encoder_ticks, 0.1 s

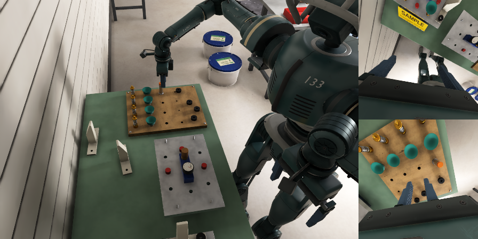R joints 59 96 -77 108 -93 72 37, 323 -500 131, 0 0 -100, -42 -91 0, 30. L joints 106 68 -77 129 -67 107 -115, 315 259 353, 0 0 -100, 0 -100 0, 110. Torso joints 486. Base. Camera 675 425 902, -30 -63 -72, -91 41 2
2714,3142,1173,3271,993,2864,2473,30,3256,2822,1169,3513,1285,3267,740,110,486,0,0,2048

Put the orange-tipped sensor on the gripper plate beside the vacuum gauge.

2689,3153,1154,3183,1024,2816,2298,30,3256,2822,1169,3512,1284,3267,740,110,486,0,0,2048
